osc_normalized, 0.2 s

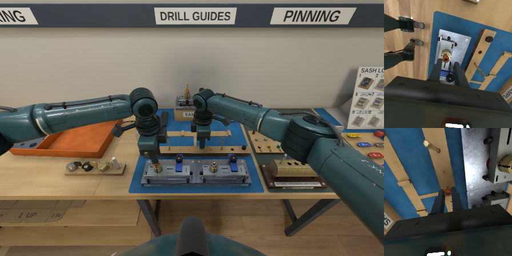R 567 -40 62, 0 0 -100, -100 -1 0, 17. L 451 121 125, 1 0 -100, 100 0 1, 28. Base. Head 0 41. Camera 113 0 547, 75 0 -66, 0 -100 0

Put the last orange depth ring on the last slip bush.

[-0.098, -0.033, 0.251, 0.000, 0.000, 0.000, 0.84, 0.251, -0.049, 0.093, -0.001, 0.005, 0.001, 0.64, 0.000, 0.000, 0.000, 0.000, 0.000]
